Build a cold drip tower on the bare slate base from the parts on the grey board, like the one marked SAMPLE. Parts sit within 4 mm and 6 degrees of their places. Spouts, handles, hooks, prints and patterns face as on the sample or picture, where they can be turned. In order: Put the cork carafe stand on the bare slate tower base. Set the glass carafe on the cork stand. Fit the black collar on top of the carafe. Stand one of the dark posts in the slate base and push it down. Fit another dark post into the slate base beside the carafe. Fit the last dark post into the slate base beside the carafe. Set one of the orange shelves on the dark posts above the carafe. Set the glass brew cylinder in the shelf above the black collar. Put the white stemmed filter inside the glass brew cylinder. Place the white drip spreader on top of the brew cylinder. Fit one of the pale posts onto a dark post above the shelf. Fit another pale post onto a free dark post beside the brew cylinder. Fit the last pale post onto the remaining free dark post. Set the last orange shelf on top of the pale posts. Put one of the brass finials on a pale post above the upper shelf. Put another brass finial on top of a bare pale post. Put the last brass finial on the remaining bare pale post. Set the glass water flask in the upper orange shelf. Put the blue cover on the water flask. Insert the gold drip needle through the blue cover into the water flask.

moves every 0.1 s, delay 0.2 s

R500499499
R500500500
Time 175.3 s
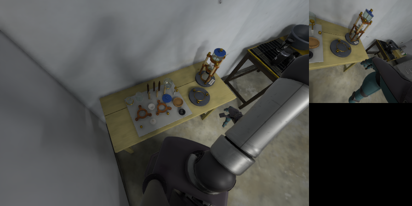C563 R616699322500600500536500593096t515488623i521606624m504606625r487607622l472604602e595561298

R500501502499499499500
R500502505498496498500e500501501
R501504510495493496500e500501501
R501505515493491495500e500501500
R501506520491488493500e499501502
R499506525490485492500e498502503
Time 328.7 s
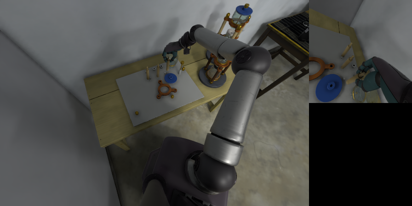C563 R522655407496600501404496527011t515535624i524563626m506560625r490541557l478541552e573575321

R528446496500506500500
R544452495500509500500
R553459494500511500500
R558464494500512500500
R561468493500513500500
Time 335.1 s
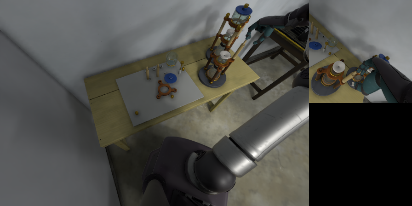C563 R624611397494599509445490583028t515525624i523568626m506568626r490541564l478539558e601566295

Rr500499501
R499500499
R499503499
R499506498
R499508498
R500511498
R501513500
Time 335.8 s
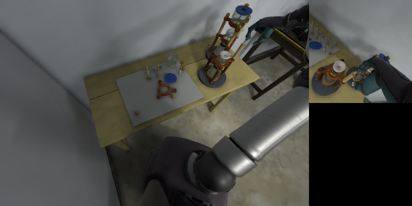C563 R624612397494599509445489583028t515525624i523568626m506568626r490540566l479539560e601566295

R502515500
R502517500
R501516499
R501515498
R501514498i501501500
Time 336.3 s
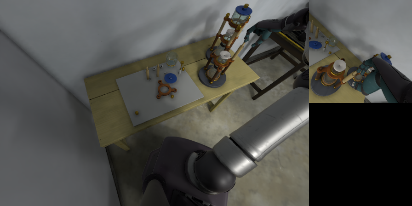C563 R624615397494599510445488582028t515525624i523568625m506568626r490540566l479539560e602567295

R501510498
R500505499i501501501
R500500499
R499497499
R499497498i500501501
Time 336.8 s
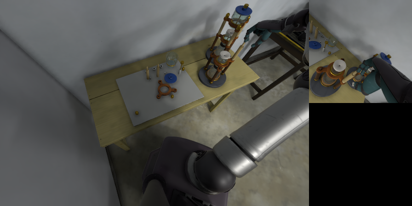C563 R625615398493599510445488583028t515525624i524569624m506568626r490540566l479539560e602567295

R499497498
hold
Ri499499500
hold
R499498499
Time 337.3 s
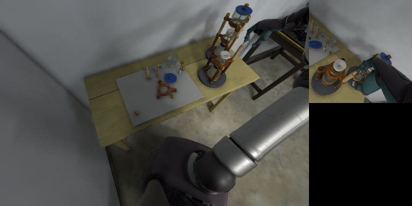C563 R625614397494599509445489583029t515525624i524570626m506568626r490540566l479539560e601567295

R498494499
R494489499
R483490499500498500500
R470495499500496500500
R454503500499494500500
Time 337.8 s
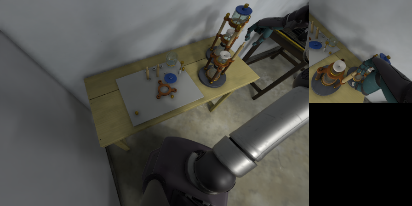C564 R623611395494599509444490582028t515525624i523569626m506568626r490540566l479539560e601565293

R443508500499493499500
R435513500499492499500
R432516499499492499500
R431517499499491500500
R431518500500491500500
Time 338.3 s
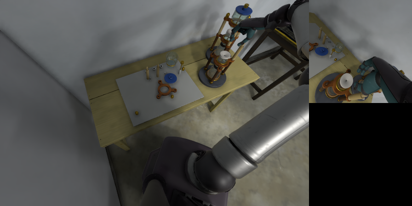C563 R602615397495600507437491577028t515525624i523569626m506568626r490540566l479539560e596558292

R432518500500491500500
R432518500500492499500
R432518500499492499500
R432519500499492499500
R433520499499492500500
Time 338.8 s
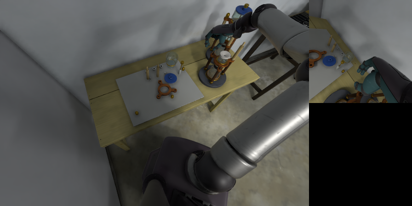C563 R573623398495600505427493568028t515525624i523569626m506568626r490540566l479539560e589553293

R433520499500491500500
R433521499500491500500
R433521500500491499500
R433522500500492499500
R433523499500492499500
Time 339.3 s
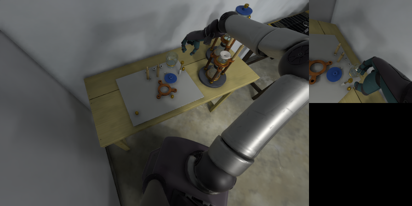C563 R544632398495600503419494558028t515525624i523569626m506568626r490540566l479539560e581553299

R435524499500492500500
R438524499500492500500
R447524500500493500500
R457522499500495499500
R471520499500497500500
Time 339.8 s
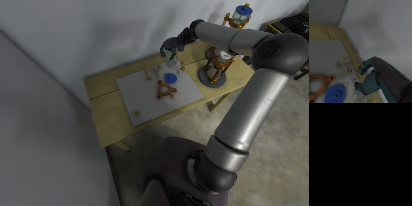C563 R515642398496600502413495548028t515525624i523569626m506568626r490540566l479539560e572557309

R483516499500498500500
R493510499
hold
hold
R500499499
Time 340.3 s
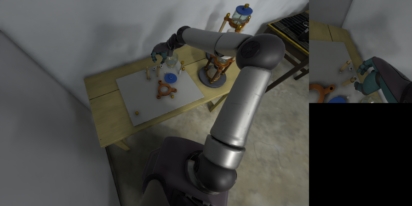C563 R505650398496600501410496544028t515525624i523569626m506568626r490540566l479539560e566562315

hold
R500500499
R501504498
R501508498501500500500
R502515498
R501519499
R501523499
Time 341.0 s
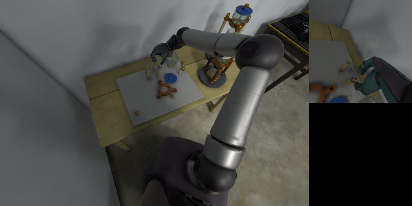C563 R505652398496600502410496544028t515525624i523569626m506568626r490540566l479539560e566562316

R500523499t500504500i500493499m500494499
R500520499
R500515498t500504500i500494500m500495500
R501509499t500504500i500496500m500496500
Ri500496500m500496500
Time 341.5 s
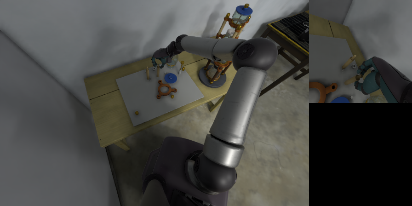C563 R505661398496600502410496544021t515528624i523563625m506564625r490540566l479539560e567567319

R501500499t500504500i500495500m500495500
Rt500499500i500499500m500495500
Rt500503499i500498499m500500499
Rt501509497i499496498m500498498r500500498l500500499
Rt501516496i499494498m499496498r500500497l500500497
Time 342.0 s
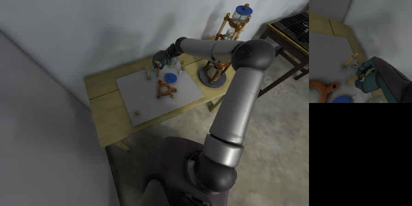C563 R505663398496600502410496544014t515530625i524559626m507559626r490540566l479539560e568568319

Rt501512497i499495499m499496499l501500497
Ri499494498m500496498r500500497
Rm500495497r500500497l501501498
Rl500500498
Rm500495498r500500497l500500498
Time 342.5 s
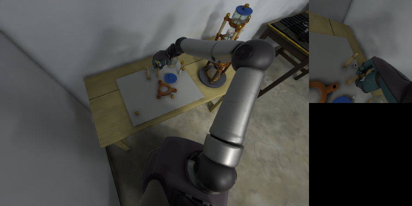C563 R505663398496600502410496544012t515533624i524560626m506559625r490540563l479539557e568568319

Rt501511497i499493498l500500498
R501499499r500501497l500501498
Rm500494498l500501498
Rr500501498l500501498
Rt501512496
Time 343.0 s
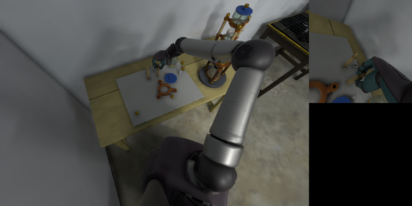C563 R505663398496600502410496544011t515533624i524559625m506559625r490540558l479540553e568568319

Rr499501499l500501499
Rt501513496i498493497r499501499
Rm499494497
R501495499i498492497r500501499
R503488498t501514496r500502499
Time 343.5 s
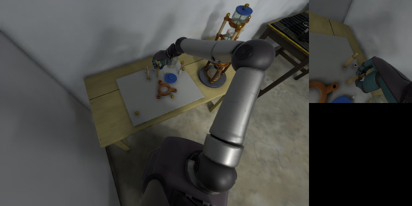C563 R505663398496600502410496544011t515533624i524559625m507559625r490542557l478541551e568568319

R510479497
R521472495
R535467493500501500500
R548466491
R556466489500502500500
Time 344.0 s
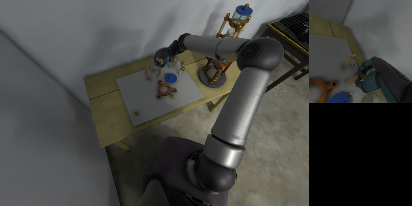C563 R510656397496600502410496544011t515533624i524559625m506559625r490543556l478542551e569565317

R561468488
R563470488500502500500
R564472487
R564473488499502500500
R564474487
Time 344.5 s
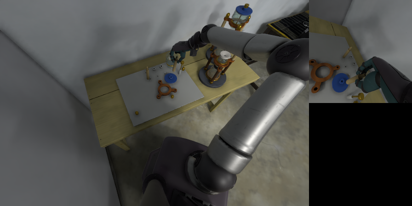C563 R534643393496600503412495547011t515533624i524559625m506559625r490543556l478542551e580557305

R564474487499502500500
R565474487
R565474488500502500500
R564474488
R563474488500502500500
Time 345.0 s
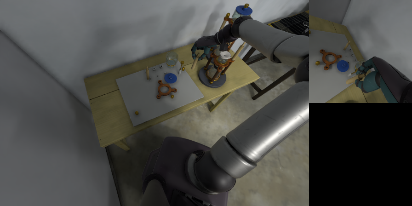C563 R561632388496600502413496549011t515533624i524559625m506559625r490543556l478542551e589554294

R562474488
R556477489
R547481490499501500500
R535487493
R524494495500501500500
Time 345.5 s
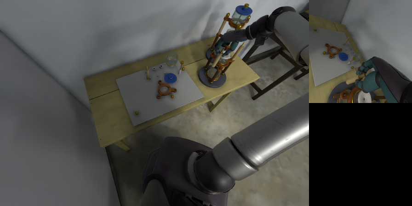C563 R588621383496600503414495551011t515533624i524559625m506559625r490543556l478542551e595554287

R514500496
R507501497
hold
hold
hold
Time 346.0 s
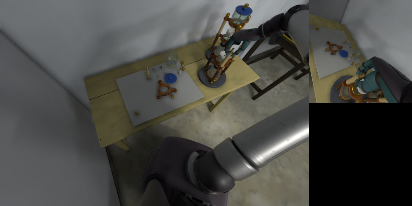C563 R596619382496600502414495551011t515533624i524559625m506559625r490543556l478542551e598556286

hold
hold
R499500500
hold
hold
R499499499
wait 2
R499501498500500499500
R498502497499500498500
R498504497
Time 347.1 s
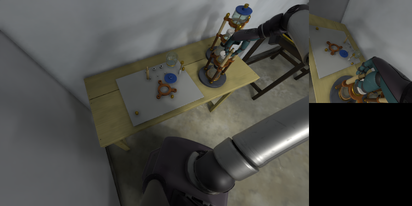C563 R596619382496600502414495551011t515533624i524559625m506559625r490543556l478542551e598556286

R498504498t500514495
R499505499
R500505499
R500505499
R500505498
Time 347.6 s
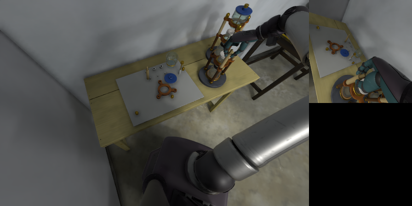C563 R596621381498600501414497552011t515533624i524559625m506559625r490543556l478542551e598556286

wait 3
R500500499t501510497i499494498m500495498
R500499499t500503499i500498499m500498499
Rt500499500i500501500m500501500
R500498499t500497500i500503500m500503500
R499493499t500496500i500505500m500505500
R499486499t500493500i500509500m500509500r500498503l500499502
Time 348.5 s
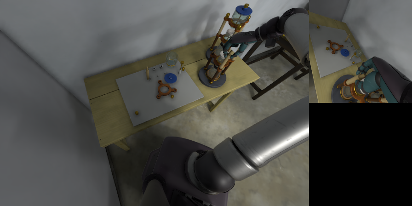C563 R596622381498600501414497551013t515532624i524559625m506559624r490543556l478542551e598556286

R499476499502500502500t500495500i500507500m500507500r500496505l501498505
R501471499503500504500r500499505l500499504
R507473498503500505500r500499503
R512479497503500505500m500500501r500500502l500500502
R516490497r500500502
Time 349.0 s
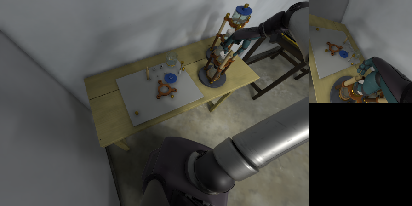C563 R596616381496600503414495552028t514525624i524568625m506569625r490540560l478540555e597555285

R516497497r500500502
R511500498r500500502l500500502
Rr500500502
Rr500500502
Rr500500502l501500501
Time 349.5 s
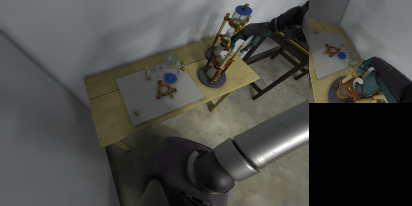C563 R601611381491599506415490551029t514525624i524569625m506569625r490541563l478540557e600557285

hold
R499500499
R499502499l500499501
R500505499500500501500
R500508499
R501510499
R500511499
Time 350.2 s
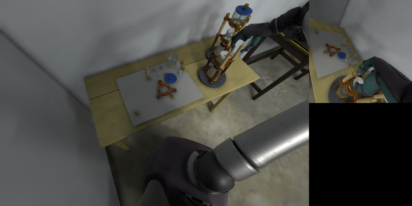C563 R601612381491599505415490551029t514525624i524569625m506569625r490540566l478539560e600557285

R501513499
R501515499
R501515499i500500501
R500512499
hold
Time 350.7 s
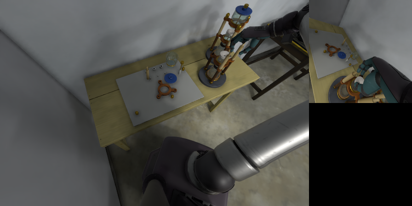C563 R602615381490599506415488551029t514525624i524568625m506569625r490540566l478539560e601558285

R500508499i499500502
R500504499
R500501499
R499498499i500501501
R499498499i500501500
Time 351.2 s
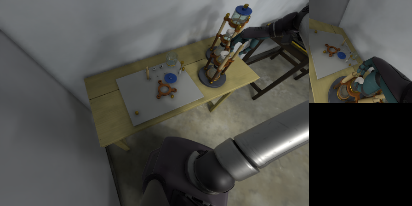C563 R602615381489599506415487551029t514525624i523568626m506569625r490540566l478539560e602559285

hold
hold
hold
R498492499
R494486499i500499499
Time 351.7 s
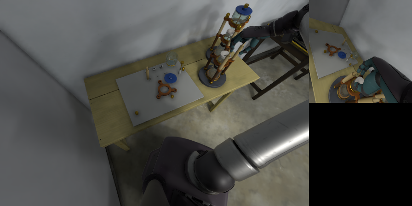C563 R601614381490599505415489551029t514525624i523569626m506569625r490540566l478539560e601558285

R482484501500499499500t501501501
R468487502500498499500
R452495505500497499500
R442501506500496499500
R435508506499496499500
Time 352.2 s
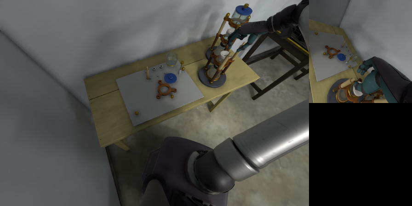C563 R595610381491599505414490550028t515525625i523568625m506569625r490540566l478539560e598555285

R433512506499496499500
R433514506500496499500
R433516506500495499500
R434518506500495499500
R434519506500496499500
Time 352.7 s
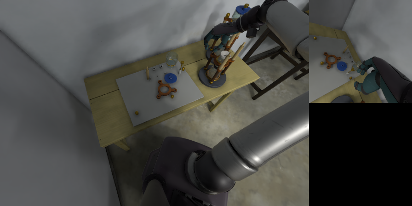C563 R567614385493600504411492545028t515526625i523568625m506569625r490540566l478539560e590550286

R435521506500496499500
R435521506500496499500
R436523506500496499500
R436523506500496499500
R437524505500496499500
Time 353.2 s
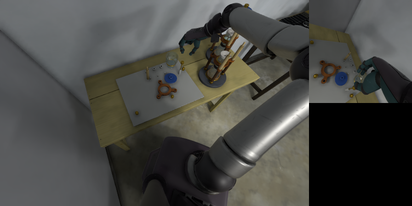C563 R539623388494600502408494539028t515526625i523568625m506569625r490540566l478539560e583550294

R437525505500496500500
R438526505500496500500
R438527506500496500500
R440529505500496499500
R443530505501496499500
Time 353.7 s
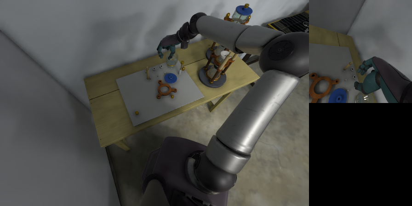C563 R512634391495600501406495533028t515526625i523568625m506569625r490540566l478539560e573554305

R452529504501497499500
R463526503501498499500
R477523501
R486518500500499500500
R495511500
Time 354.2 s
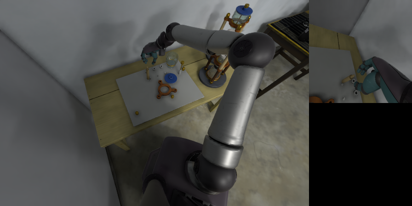C563 R490647393497600501404497529028t515526625i523568625m506569625r490540566l478539560e561562317

hold
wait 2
R500499498
hold
R500503498501500501500
R501507498
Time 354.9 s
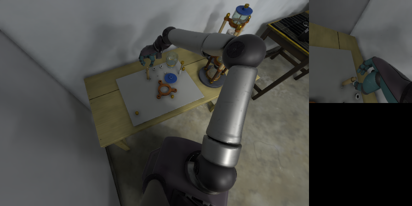C563 R488651393497600501404497528028t515526625i523568625m506569625r490540566l478539560e559565319

R501514498
R501518499500500501500
R500521499
R500521499t500506500i501496500m500495500
R500518498
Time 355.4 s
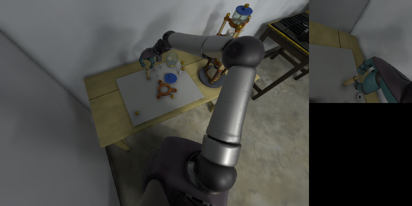C563 R488656393496600501404496528028t515526625i523568625m506569625r490540566l478539560e560567320

R500514498t500506500i500496500m500495500
R501508499t500506500i500495500m501495500
Rt500505500i500495500m501495500
Rt500506500i500495500m500494500
Rt500505498i499499499m500498499
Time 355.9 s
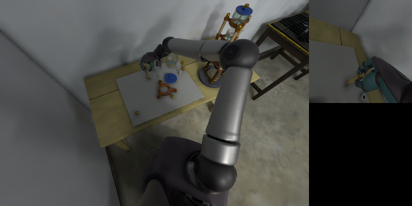C563 R488663393496600501404495528014t515533625i524562625m506562626r490540566l478539560e561571323

Rt501511496i499497499m499496498r500500498l501501498
Rt501517493i498494497m499494496r500500497
Ri499492497m499493496l501500497
Rt501516495i499491497m500492496r500500497l501500497
Rt501515495r500500497
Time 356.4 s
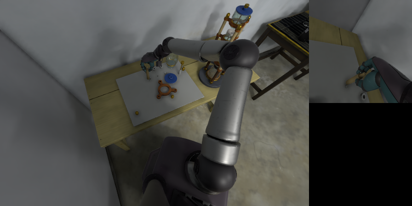C563 R488663393496600501404495528011t516535624i524562625m506561625r490541564l479540558e561571323

Rr500500497l500500498
Ri498492498r500500497l500500498
hold
Rr500501497l500501498
hold
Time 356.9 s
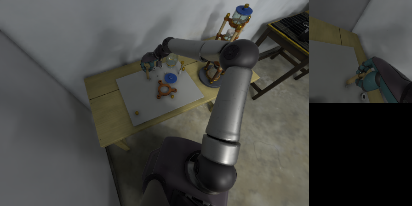C563 R488663393496600501404495528011t515535624i524561625m506561625r490540560l479540554e561571323

R501499499
Rr499501498l500501498
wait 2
R501492498r500502499
R503484499
R509473500501501500500
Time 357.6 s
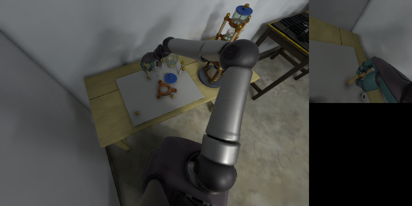C563 R488663393496600501404495528011t515535624i524561625m506561625r490542556l478541551e561571323

R517466501500503500500
R529460504500505500500
R540458506500507500500
R549460508500508500500
R554464508500509500500
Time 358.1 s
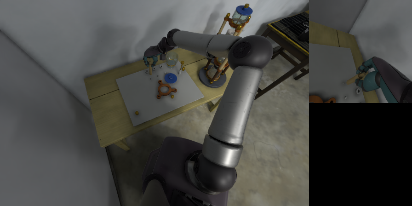C563 R494651394496600502405495532011t515535624i524561625m506561625r490543556l478541551e563565318

R557468508500509500500
R559470509500509500500
R560472509500510500500
R561474509500510500500
R561476509500510500500e513493487
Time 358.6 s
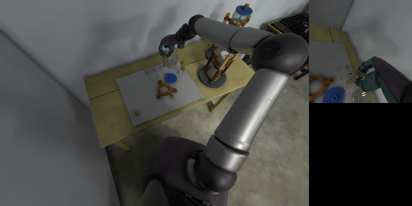C563 R518636398496600502410495544011t515535624i524561625m506561625r490543556l478541551e572557309

R562477510500510500500
R562479510500510500500
R563481510500511500500
R563482510500511500500
R563483510500511500500
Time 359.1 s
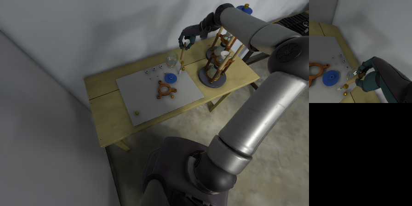C563 R544626403496600503418495557011t515535624i524561625m506561625r490543556l478541551e578555303

R563484509500510500500
R563485509500510500500
R562486509500510500500
R559488509500510499500
R550492508500509499500
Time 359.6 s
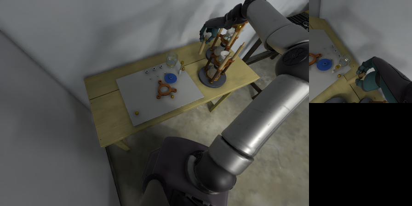C563 R571620408496600504428495569011t515535624i524561625m506561625r490543556l478541551e584557302

R541496506500507499500
R528502504500505500500
R519506502500503500500
Ri498491497m500493497
R504503500
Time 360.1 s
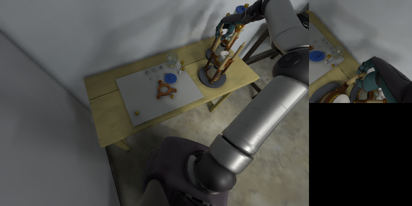C563 R590618411497600504436495577011t515535624i524561625m506561625r490543556l478541551e588563304

hold
R500499499
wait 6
R500501498500500501500
R500503498500500502500
R500505497500500503500
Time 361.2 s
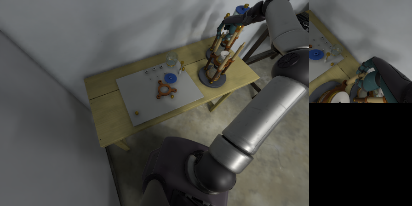C563 R592619411497600504437495578011t515535624i524561625m506561625r490543556l478541551e589565305

R501505498
R501505498
R500505499
R499505499
R499505499
